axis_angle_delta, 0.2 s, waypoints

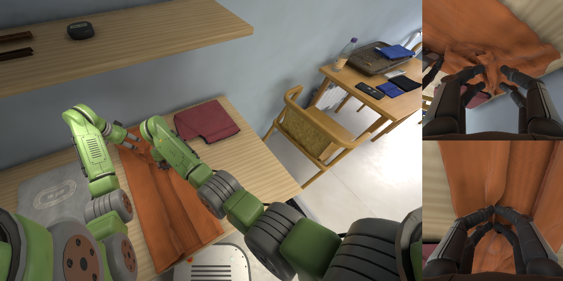R 492 199 31, 3 3 -100, -53 85 1, 0, tips 18 -2 146, 18 8 147, -18 9 148, -18 -7 148. L 563 353 95, 29 -24 -93, 48 87 -8, 26, tips 18 21 146, 18 -21 146, -18 -21 147, -18 21 147. Base. Head 0 54. Camera 106 3 748, 58 0 -81, 0 -100 0

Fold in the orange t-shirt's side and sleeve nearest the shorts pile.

right position: -0.4 1.0 0.0; rotation: 0.90 -0.03 -0.43 0.2; thumb: 0.0 3.3 -2.5; index: 0.0 -4.9 -4.2; middle: 0.0 -5.0 -4.3; ring: 0.0 5.1 -4.6
left position: -0.8 -0.8 -0.4; rotation: 0.40 -0.89 0.21 4.6; gripper: 2.6; thumb: 0.0 0.0 0.0; index: 0.0 0.0 0.0; middle: 0.0 0.1 0.0; ring: 0.0 -0.1 0.0
base: 0.0 0.0 0.0
